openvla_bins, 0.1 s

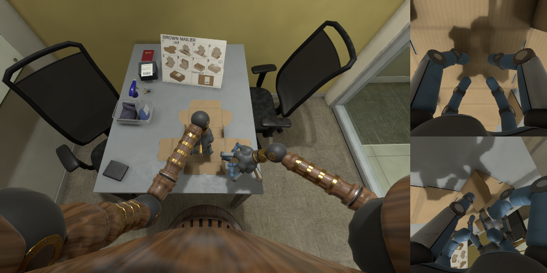R 119 138 968, -60 26 76, -78 -42 -47, 39, tips 0 -24 188, 35 0 132, 0 34 132, -34 0 132. L -22 61 1061, 0 47 88, -70 62 -34, 55, tips 0 38 179, 37 0 179, 0 -37 179, -37 0 178. Base. Head 1 62. Camera 1004, 0 -46 -89

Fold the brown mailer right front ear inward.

135 141 130 129 118 128 28 128 131 127 128 128 128 128 128 128 128 128 128 128 130 132 128 128 128 72 128 128 128 128 128 128 128 128 128 128 128 128 128 128 128 128 128
